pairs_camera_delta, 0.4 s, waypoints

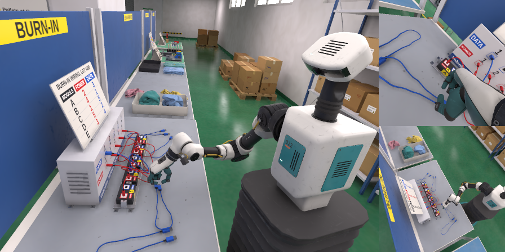R -134 262 1027, -5 90 43, -96 8 -28, 6, tips 18 32 106, 18 62 107, 6 43 75, -10 40 66, -21 39 59. Base. Camera 1619, 8 -89 -44

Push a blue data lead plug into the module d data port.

position x=+11 y=+68 z=+7 rotation rx=+3.4 ry=-5.3 rz=-0.1 grip=+1 thumb thumb_x=+0 thumb_y=+0 thumb_z=+0 index index_x=+0 index_y=+0 index_z=+0 middle middle_x=+0 middle_y=+0 middle_z=+0 ring ring_x=+0 ring_y=+0 ring_z=+0 little little_x=+0 little_y=+0 little_z=+0 | base forward=+0 left=+0 turn_left=+0.0
